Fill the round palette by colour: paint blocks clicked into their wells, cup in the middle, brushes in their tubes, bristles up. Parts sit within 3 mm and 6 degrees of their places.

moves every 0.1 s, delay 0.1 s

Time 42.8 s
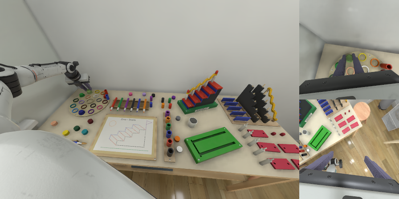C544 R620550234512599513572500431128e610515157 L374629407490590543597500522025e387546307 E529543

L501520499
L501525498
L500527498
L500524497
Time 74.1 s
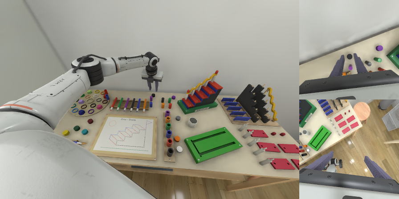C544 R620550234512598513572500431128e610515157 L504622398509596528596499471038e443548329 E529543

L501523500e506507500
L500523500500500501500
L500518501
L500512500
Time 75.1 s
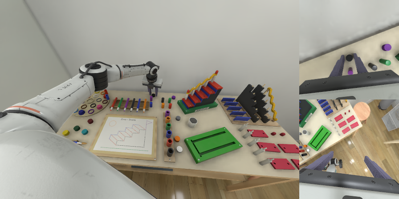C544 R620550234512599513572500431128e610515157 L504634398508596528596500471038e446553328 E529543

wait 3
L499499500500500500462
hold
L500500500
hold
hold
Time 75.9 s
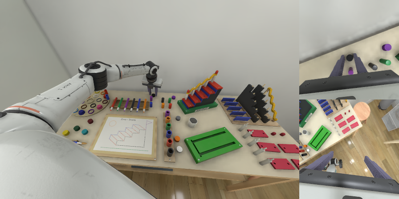C544 R620550234512599513572500431128e610515157 L504633399509596528596500471027e446553328 E529543

hold
L500496500
L500489500
L497479499
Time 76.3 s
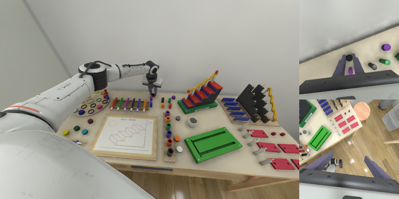C544 R620550234512599513572500431128e610515157 L504632398508596528596500471026e446553328 E529543

L491470497
L478469494
L464476491
L455486489
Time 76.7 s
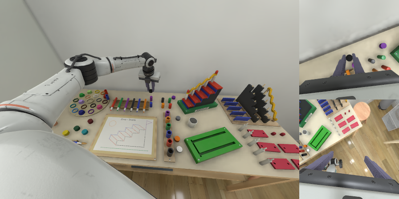C544 R620551234512599513572500431128e610515157 L497620397509596528596500471026e438547329 E529543

L452494487e450492490
L451497487
L450500487
L451500487
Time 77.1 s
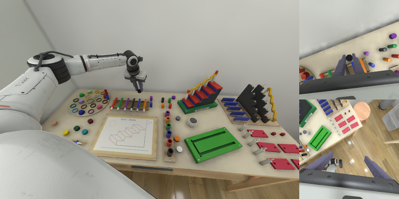C544 R620551234512599513572500431128e610515157 L476617391509595528596500471026e415544325 E529543

L451500487
L451500487
L451501486
L450501486
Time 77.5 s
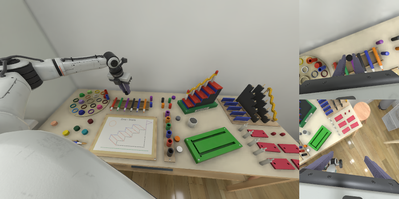C544 R620551234512599513572500431128e610515157 L454617385509596528596500471026e397544315 E529543

L450501487
L451500488
L452500488500500500500
L451500487
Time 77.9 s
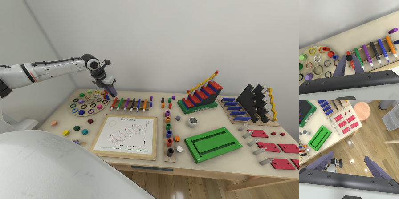C544 R620550234512599513572500431128e610515157 L432617379509596528596500471026e383544302 E529543

L450500487
L451502487
L451505487
L457510489
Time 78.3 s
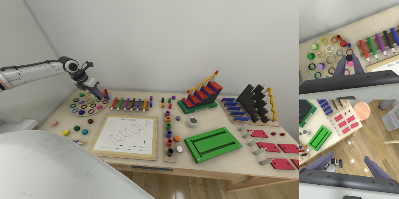C544 R620550234512599513572500431128e610515157 L410618374509596528596500470026e373543289 E529543

L467516492
L480517495
L490513497
L497508499
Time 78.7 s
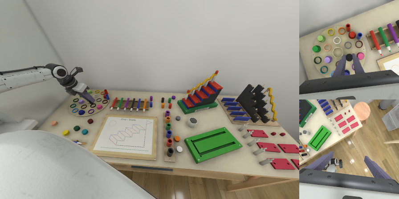C544 R620550234512599513572500431128e610515157 L397624370509596528596500470026e370542281 E529543

hold
L501501500
hold
hold
hold
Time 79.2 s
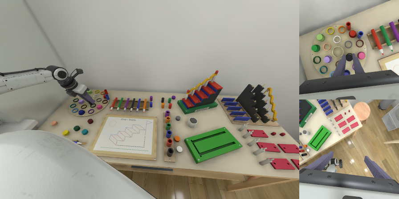C544 R620550234512599513572500431128e610515157 L397626370509596528596500471026e370542282 E529543

L500506500
L501513501
L501515501
L500514500
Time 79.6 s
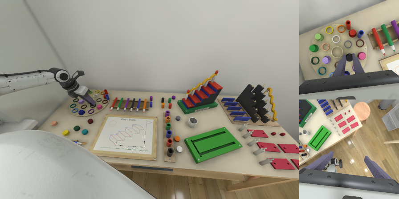C544 R620550234512599513572500431128e610515157 L397629370509596528596500470026e370542283 E529543

L500514499
L501517499
L501519499
L500517498
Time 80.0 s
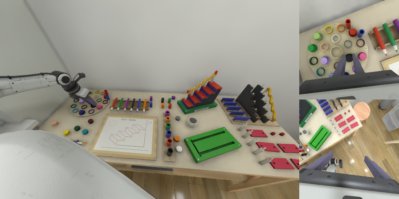C544 R620551234512598513572501431128e609515158 L397631372508595530596501471026e370543285 E529543

L500510499
L500502499
Re500499500 L500500499e500504499
hold
